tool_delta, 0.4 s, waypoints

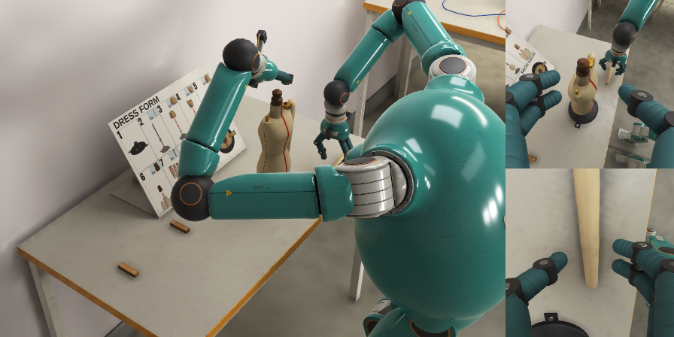R 242 1143 1562, 4 100 4, 83 -1 -56, 46, tips 0 -32 145, 12 31 147, -12 31 147. L 38 740 1334, 27 62 74, 94 0 -34, 59, tips 0 39 145, 12 -38 147, -12 -37 146. Base. Camera 1915, 0 60 80, 100 0 0

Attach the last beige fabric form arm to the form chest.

R499499531500500500485t500508500i500492500m500492500 L500499500500500500501t500500500i500500500m500500500 B500500500
